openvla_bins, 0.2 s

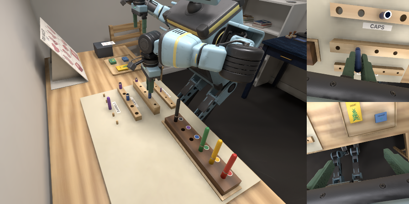R -79 -427 986, -2 78 63, -47 -57 68, 110. L -15 -58 755, -3 77 63, -34 -60 72, 13. Base. Camera 534, 2 -78 -63

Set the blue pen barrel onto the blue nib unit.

128 128 128 128 128 128 255 128 128 128 125 195 184 0 128 128 128
